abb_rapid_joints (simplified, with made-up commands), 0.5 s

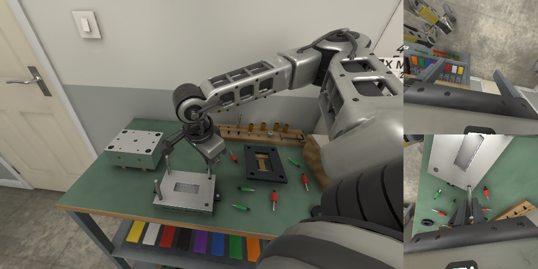R joints 115 59 -120 127 -91 92 -23, 345 -285 100, -1 -29 -96, 100 -4 0, 11. L joints 137 65 -116 123 115 -94 9, 335 259 223, 0 0 -100, 72 69 0, 110. Torso joints 391. Base. Head -40 36. Camera 107 -56 440, 62 -51 -59, -64 -77 0
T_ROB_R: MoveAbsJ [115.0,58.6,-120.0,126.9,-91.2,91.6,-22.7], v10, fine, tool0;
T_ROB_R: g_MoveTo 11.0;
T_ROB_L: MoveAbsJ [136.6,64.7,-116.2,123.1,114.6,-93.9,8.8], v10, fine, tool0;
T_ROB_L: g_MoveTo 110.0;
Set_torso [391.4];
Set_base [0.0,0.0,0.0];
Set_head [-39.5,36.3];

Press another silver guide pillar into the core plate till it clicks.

T_ROB_R: MoveAbsJ [114.2,58.5,-120.3,126.7,-92.1,91.0,-22.6], v10, fine, tool0;
T_ROB_R: g_MoveTo 0.0;
Set_base [-0.1,0.0,0.0];
